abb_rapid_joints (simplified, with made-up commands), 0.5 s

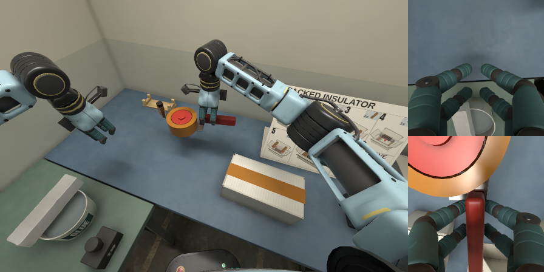R joints 77 14 -65 70 70 -105 66, 554 -70 1000, -1 0 -100, 96 -27 -1, 15, tips 19 -16 131, 19 15 130, -19 15 130, -19 -16 130. L joints 90 64 -82 111 85 -91 104, 487 271 1030, 18 0 -98, -53 -84 -10, 10, tips 19 14 131, 19 -13 131, -19 -13 131, -19 13 131. Torso joints 714. Base. Head -6 50. Camera 135 -7 1409, 64 -7 -77, -10 -99 0
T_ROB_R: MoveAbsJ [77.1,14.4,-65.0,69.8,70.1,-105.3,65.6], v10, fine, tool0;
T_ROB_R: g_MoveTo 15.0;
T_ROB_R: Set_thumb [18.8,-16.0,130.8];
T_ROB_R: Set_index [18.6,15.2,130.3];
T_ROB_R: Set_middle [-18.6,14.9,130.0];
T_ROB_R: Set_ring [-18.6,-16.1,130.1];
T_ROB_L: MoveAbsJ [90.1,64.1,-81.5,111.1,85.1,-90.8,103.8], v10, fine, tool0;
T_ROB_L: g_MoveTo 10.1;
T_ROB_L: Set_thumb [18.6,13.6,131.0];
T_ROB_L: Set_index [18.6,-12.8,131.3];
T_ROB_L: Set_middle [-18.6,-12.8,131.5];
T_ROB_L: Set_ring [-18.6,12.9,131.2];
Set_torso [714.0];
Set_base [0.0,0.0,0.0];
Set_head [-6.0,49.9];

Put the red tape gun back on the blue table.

T_ROB_R: MoveAbsJ [71.8,13.6,-66.0,64.0,68.3,-98.2,60.4], v100, fine, tool0;
T_ROB_R: g_MoveTo 0.3;
T_ROB_R: Set_thumb [18.7,10.9,116.6];
T_ROB_R: Set_index [18.6,-25.1,101.4];
T_ROB_R: Set_middle [-18.6,-25.1,101.0];
T_ROB_R: Set_ring [-19.1,25.7,99.6];
T_ROB_L: MoveAbsJ [90.0,63.8,-81.6,110.7,85.0,-90.8,103.7], v10, fine, tool0;
T_ROB_L: Set_thumb [18.6,14.5,131.2];
T_ROB_L: Set_index [18.6,-12.6,131.3];
T_ROB_L: Set_middle [-18.6,-12.7,131.5];
T_ROB_L: Set_ring [-18.6,13.7,131.4];
Set_base [-0.1,0.0,0.0];
